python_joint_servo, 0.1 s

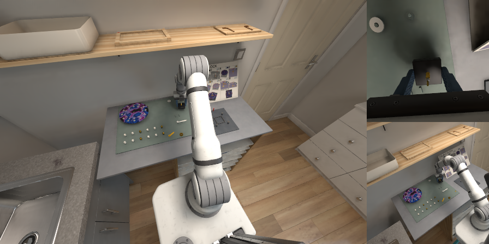R joints 12 48 82 0 49 2, 680 -127 55, 1 0 -100, -24 -97 0, 55. Torso joints 578. Base. Head -21 50. Camera -4 122 705, 60 -23 -76, -36 -93 0
arm.servo_j([0.203, 0.837, 1.435, 0.002, 0.857, 0.040])
arm.gripper.move(0.055)
torso.move(0.578)
base.move(0.000, 0.000, 0.000)
head.move(-0.372, 0.869)

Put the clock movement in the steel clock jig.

arm.servo_j([0.228, 0.722, 1.646, 0.004, 0.766, -0.023])
arm.gripper.move(0.045)
